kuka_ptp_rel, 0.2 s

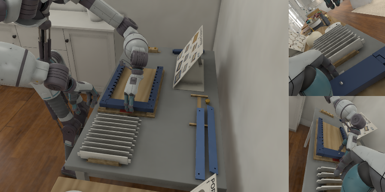R joints 73 106 -91 126 116 -40 -62, 339 -453 991, 0 -1 -100, 48 88 -1, 50, tips 22 23 153, 30 93 155, 6 93 154. L joints 58 17 -76 96 64 -58 -21, 501 -214 844, -2 -1 -100, 2 100 -1, 67, tips 21 -14 153, 29 -101 154, 6 -101 154. Torso joints 555. Base. Camera 757 -1329 1736, -13 80 -59, 99 16 0

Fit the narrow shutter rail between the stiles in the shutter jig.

R: GRIP(49.3)
L: PTP_REL {A1 0.92, A2 0.29, A3 0.67, A4 1.59, A5 0.42, A6 -1.40, A7 1.19}
L: GRIP(64.8)
L: SET_index({index_x 1.0, index_y 0.4, index_z 0.0})
